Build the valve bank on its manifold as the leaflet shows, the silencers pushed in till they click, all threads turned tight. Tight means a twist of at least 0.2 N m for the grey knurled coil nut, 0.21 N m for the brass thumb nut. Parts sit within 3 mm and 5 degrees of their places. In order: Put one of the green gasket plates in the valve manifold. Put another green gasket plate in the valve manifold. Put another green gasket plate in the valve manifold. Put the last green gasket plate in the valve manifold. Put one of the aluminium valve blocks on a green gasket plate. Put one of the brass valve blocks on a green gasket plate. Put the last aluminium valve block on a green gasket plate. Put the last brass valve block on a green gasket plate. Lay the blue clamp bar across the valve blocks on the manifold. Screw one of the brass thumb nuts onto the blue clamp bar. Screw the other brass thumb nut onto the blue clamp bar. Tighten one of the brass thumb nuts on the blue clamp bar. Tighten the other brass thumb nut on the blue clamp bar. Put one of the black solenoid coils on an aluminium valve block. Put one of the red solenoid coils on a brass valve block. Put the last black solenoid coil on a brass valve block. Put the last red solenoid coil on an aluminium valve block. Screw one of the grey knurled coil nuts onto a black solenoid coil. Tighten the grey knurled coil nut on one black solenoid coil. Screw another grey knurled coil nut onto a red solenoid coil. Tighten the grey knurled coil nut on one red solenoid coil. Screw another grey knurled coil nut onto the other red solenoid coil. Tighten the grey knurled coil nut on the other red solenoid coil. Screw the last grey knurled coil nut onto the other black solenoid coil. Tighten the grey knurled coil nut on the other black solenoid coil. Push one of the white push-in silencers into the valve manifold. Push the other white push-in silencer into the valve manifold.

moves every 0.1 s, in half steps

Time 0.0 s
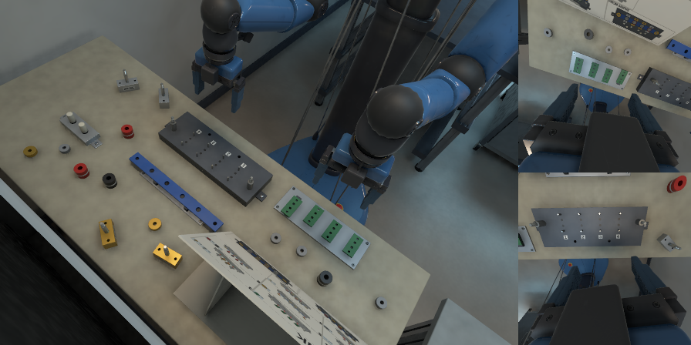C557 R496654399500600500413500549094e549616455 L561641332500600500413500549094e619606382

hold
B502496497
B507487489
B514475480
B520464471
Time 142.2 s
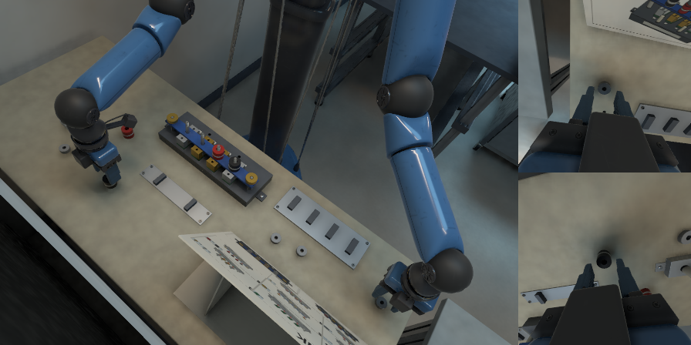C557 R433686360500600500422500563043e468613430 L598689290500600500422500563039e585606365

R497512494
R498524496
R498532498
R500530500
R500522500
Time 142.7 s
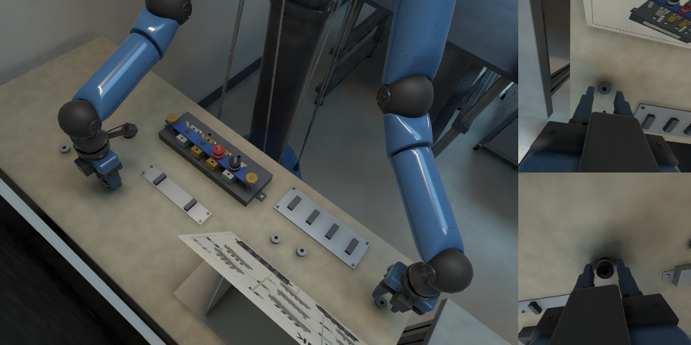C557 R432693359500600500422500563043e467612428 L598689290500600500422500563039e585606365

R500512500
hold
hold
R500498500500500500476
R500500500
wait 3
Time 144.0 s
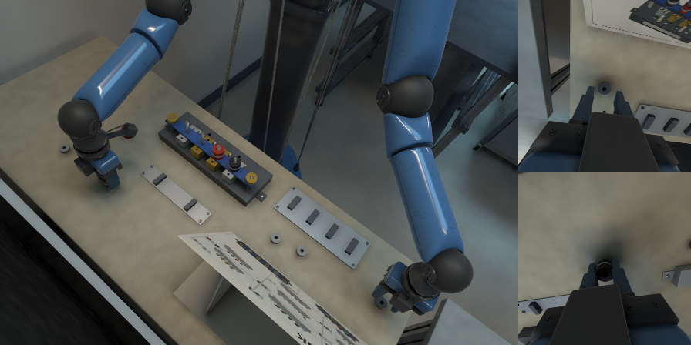C557 R432691359500600500422500563029e467612428 L598689290500600500422500563039e585606365

R523436512
R544428520
R564434528
R577446535
R583452539
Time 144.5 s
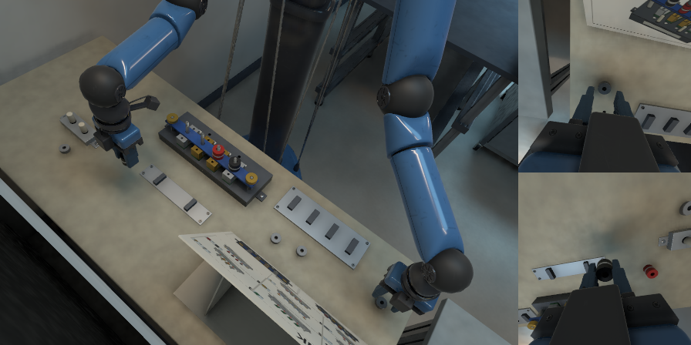C557 R448674366499600500422500563029e474616439 L598689291500600500422500563039e585606365

R583452537
R581452537
R581454537
R583454537
R585452538
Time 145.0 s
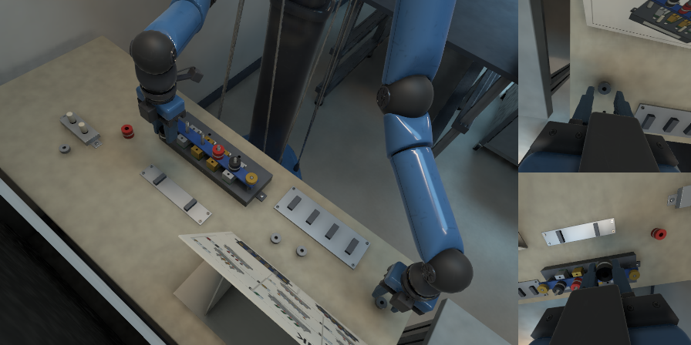C557 R468662375499600500422500563029e480617453 L598689290500600500422500563039e585606365

R583452537
R579458535
R566484530
R550510522
R529524513
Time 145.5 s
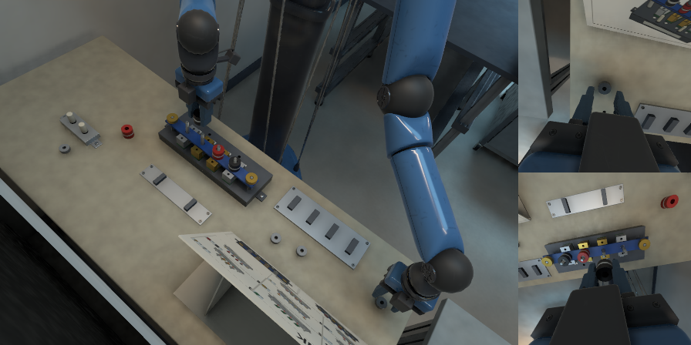C557 R487655384500600500422500563029e479617461 L598689291500600500422500563039e585606365

R510526503
R500516500
hold
hold
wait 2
R502520500
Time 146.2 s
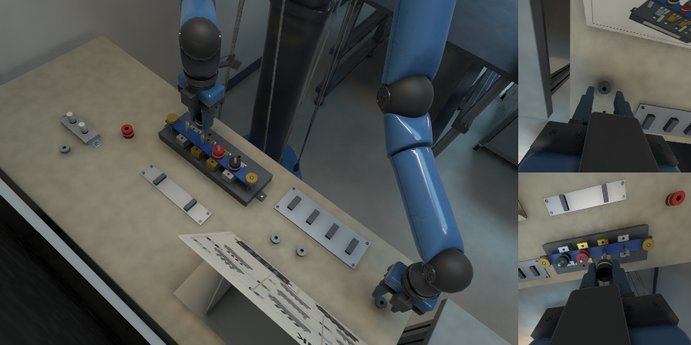C557 R488659384500600500422500563029e479617462 L598689291500600500422500563039e585606365

R502540502
R500542502
R500536500
R500532500
R500530500
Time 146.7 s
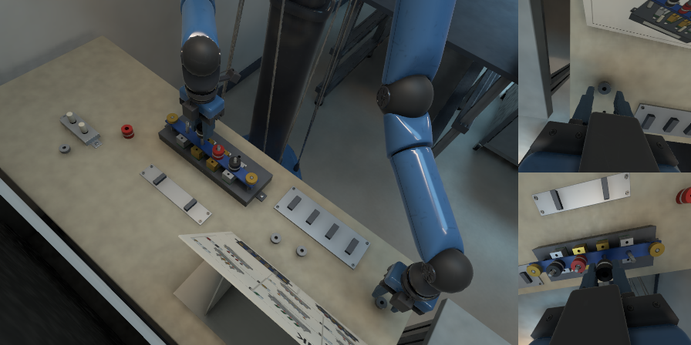C557 R488669384500600500422500563029e479616463 L598689290500600500422500563039e585606365

R500532500
R500536500
R500530500
R500520500
R500510500
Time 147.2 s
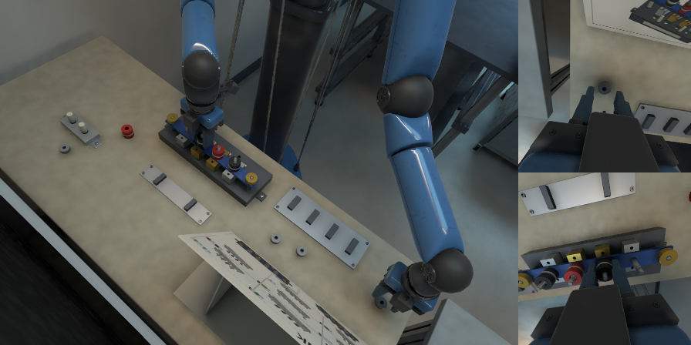C557 R488678384500600500422500563029e479616463 L598689290500600500422500563039e585606365

hold
hold
R500500500500500500510
hold
hold
hold
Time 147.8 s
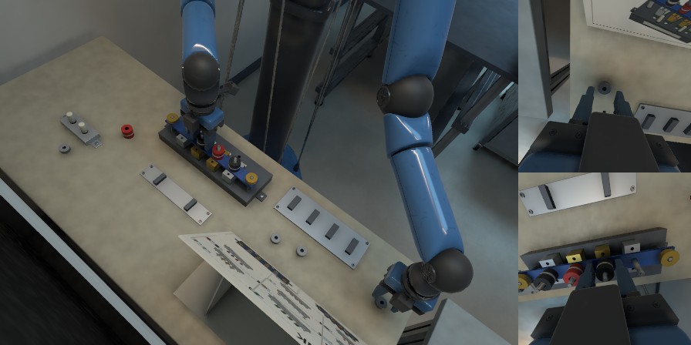C557 R488678384500600500422500563039e479616463 L598689290500600500422500563039e585606365

hold
hold
R500476502
R498450502500500500504
R479434506
R457432514
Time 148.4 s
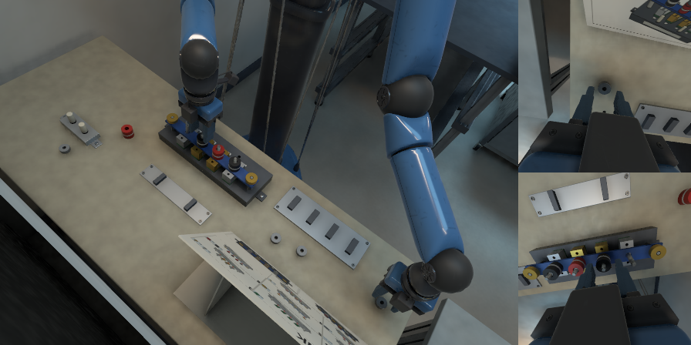C557 R486669385500600500422500563039e479616464 L598689290500600500422500563039e585606365

R432466522
R411506528
R403526532
R401532531
R401532531
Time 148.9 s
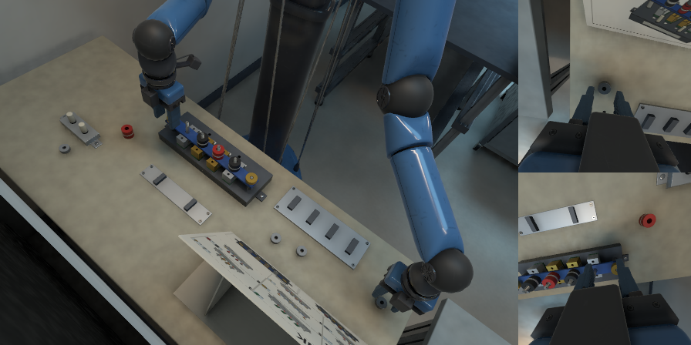C557 R463668392501600500422501563043e484616469 L598689291500600500422500563039e585606365

R401532531
R401532531
R407534528
R428544522
R452552516
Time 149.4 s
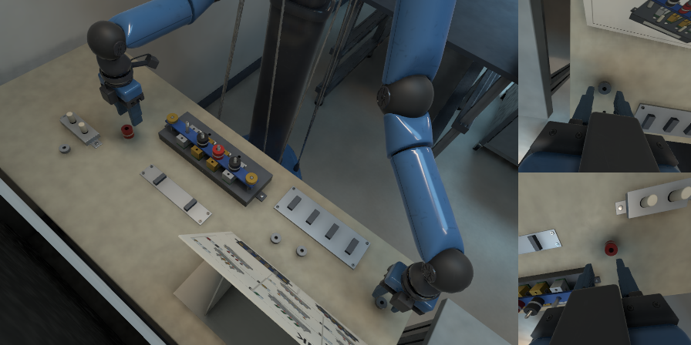C557 R439678399501600500422501563043e487616463 L598689290500600500422500563039e586606365

R477546508
R494534503
R498518502
R500506500
hold
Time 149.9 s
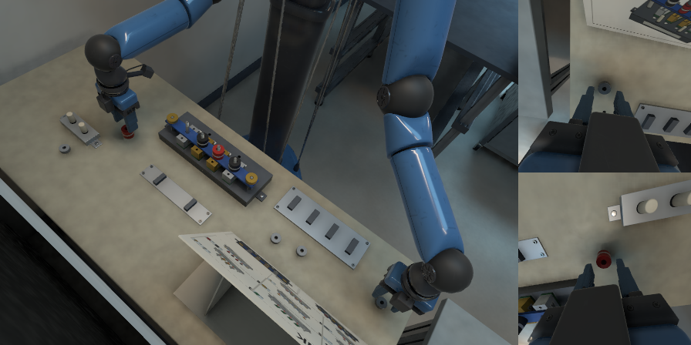C557 R436686400500600500422500563043e486616461 L598689291500600500422500563039e585606365

hold
hold
R498504496
R497512494
R496524496
R500532498
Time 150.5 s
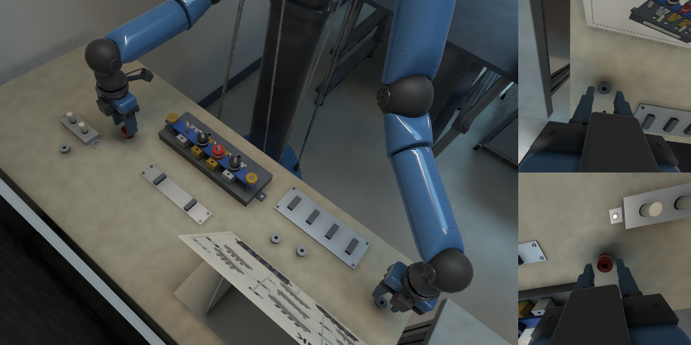C557 R435689399500600500422500563043e485617460 L598689291500600500422500563039e585606365

R502530500
R500524500
R500512500
hold
R500500502
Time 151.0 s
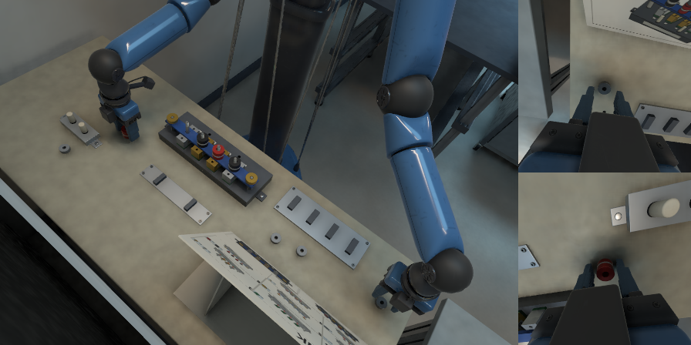C557 R435694399500600500422500563043e484617459 L598689290500600500422500563039e585606365

R500500500500500500476
R500500500
hold
hold
hold
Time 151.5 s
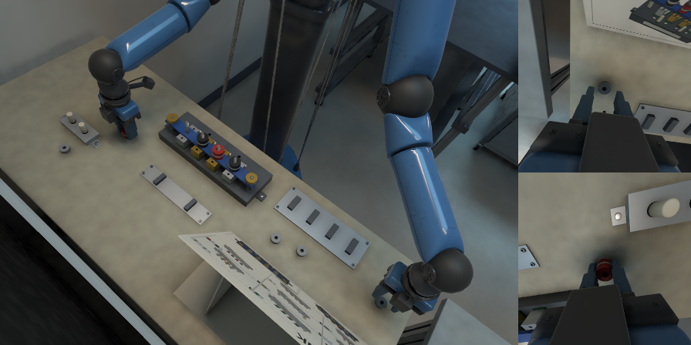C557 R435694399500600500422500563029e484617459 L598689290500600500422500563039e585606365

hold
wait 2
R500480500
R502456500
R512434499
R526420496
